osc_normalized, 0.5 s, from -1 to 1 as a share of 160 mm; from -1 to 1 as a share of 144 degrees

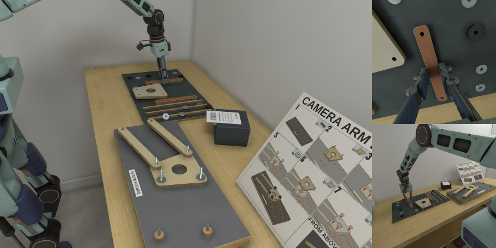R 656 259 33, 17 0 -99, 0 100 0, 25. Base. Camera 302 -897 541, 33 78 -53, 93 -36 5

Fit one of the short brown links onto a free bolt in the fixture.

[-0.003, -0.017, 0.288, 0.000, 0.000, -0.003, 0.78, 0.000, 0.000, 0.000]
